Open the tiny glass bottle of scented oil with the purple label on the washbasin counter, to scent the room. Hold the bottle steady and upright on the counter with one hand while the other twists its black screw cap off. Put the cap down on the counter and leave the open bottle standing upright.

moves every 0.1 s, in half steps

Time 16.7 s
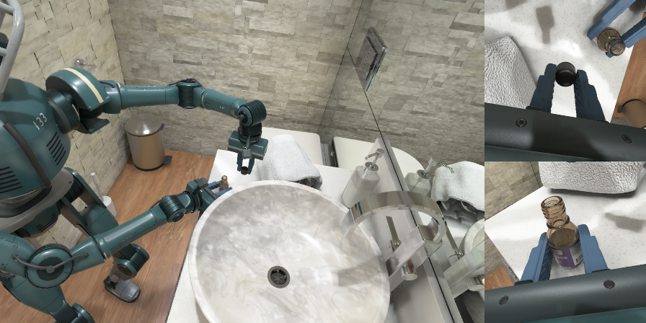C543 R504679409570525567569500428031e406661326 L517665413499600500408499538023e466629465

L518580504501560498500
L506576501501544498500
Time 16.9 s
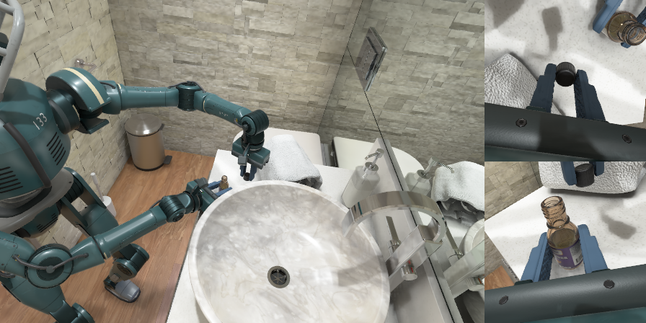C543 R504679409570525567569500428031e406661326 L519674414499600500419500559023e465631465

L502564501501524498500
L500550500
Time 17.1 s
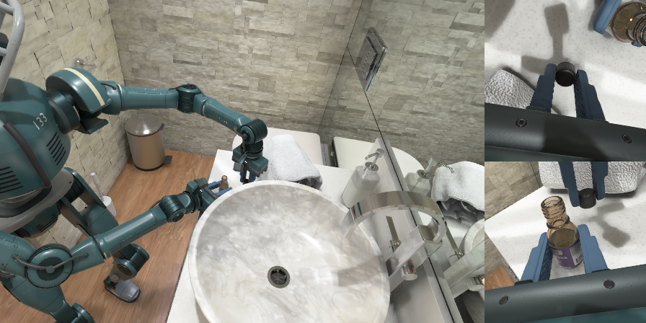C543 R504679409570525567569500428031e406661326 L519681414500600500425500567023e465633465

L500538500
L500526500
